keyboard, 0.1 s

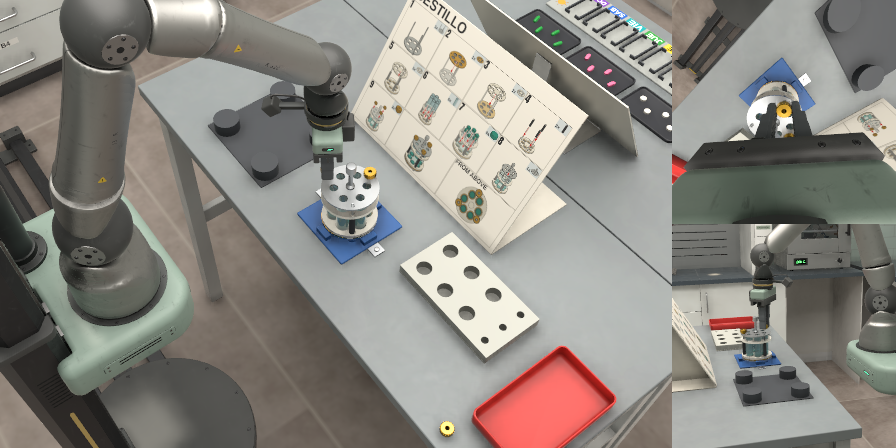R -17 1018 859, 0 100 0, -5 0 100, 21. Base. Camera 2004, 0 81 59, 100 0 0

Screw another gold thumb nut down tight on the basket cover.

> x5
